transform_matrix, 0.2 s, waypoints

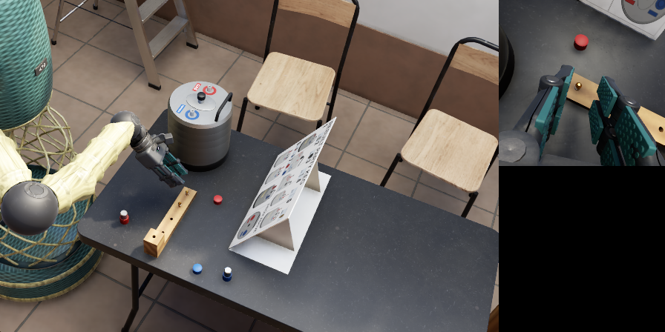R 646 -50 100, 65 8 -75, 12 -99 1, 30. Camera 1081 -1120 1535, -13 64 -76, 94 31 10
matrix: 0.749 0.124 0.651 0.646 0.097 -0.992 0.078 -0.050 0.656 0.005 -0.755 0.100; gripper: 0.030

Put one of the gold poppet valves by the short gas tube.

matrix: 0.749 0.124 0.651 0.657 0.097 -0.992 0.078 -0.048 0.656 0.005 -0.755 0.091
